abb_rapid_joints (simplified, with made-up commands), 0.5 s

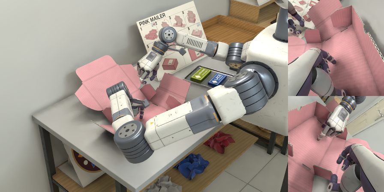R joints 49 23 -41 82 72 -77 -52, 602 -67 97, 16 3 -99, 7 100 5, 16, tips 17 25 107, 17 69 107, 6 43 74, -10 40 66, -21 39 60. L joints 56 39 -71 88 89 -56 -44, 537 103 17, 1 -1 -100, -15 99 -1, 49, tips 15 -2 124, 15 -90 126, 7 -44 74, -10 -40 66, -21 -39 59. Torso joints 670. Base. Camera -240 1121 967, 49 -68 -54, -81 -59 0
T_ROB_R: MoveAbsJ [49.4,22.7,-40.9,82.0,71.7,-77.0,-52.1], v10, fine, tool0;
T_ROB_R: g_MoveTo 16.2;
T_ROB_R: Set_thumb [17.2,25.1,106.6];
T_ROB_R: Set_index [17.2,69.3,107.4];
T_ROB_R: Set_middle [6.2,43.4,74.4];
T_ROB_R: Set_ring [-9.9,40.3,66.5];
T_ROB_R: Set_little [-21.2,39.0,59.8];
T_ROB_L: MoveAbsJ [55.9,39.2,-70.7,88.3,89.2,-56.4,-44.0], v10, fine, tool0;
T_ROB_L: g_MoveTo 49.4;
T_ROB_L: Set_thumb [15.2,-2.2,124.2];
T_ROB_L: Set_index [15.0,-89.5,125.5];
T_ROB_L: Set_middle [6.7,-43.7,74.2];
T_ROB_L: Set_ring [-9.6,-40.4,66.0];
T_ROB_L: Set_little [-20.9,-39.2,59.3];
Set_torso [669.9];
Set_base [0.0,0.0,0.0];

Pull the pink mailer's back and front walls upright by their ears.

T_ROB_R: MoveAbsJ [48.0,21.6,-41.4,77.7,71.2,-74.3,-56.0], v80, fine, tool0;
T_ROB_R: g_MoveTo 16.6;
T_ROB_R: Set_thumb [17.2,25.0,106.6];
T_ROB_R: Set_index [17.0,69.3,107.2];
T_ROB_R: Set_middle [6.5,43.5,74.6];
T_ROB_R: Set_ring [-9.9,40.4,66.8];
T_ROB_R: Set_little [-21.4,38.9,59.3];
T_ROB_L: MoveAbsJ [54.7,38.4,-71.2,86.3,89.2,-55.5,-45.5], v20, fine, tool0;
T_ROB_L: g_MoveTo 34.3;
T_ROB_L: Set_thumb [14.2,-11.3,125.1];
T_ROB_L: Set_index [14.0,-95.6,124.4];
T_ROB_L: Set_middle [6.7,-43.8,74.3];
T_ROB_L: Set_ring [-9.7,-40.4,66.1];
T_ROB_L: Set_little [-21.5,-39.3,58.5];
Set_torso [668.9];
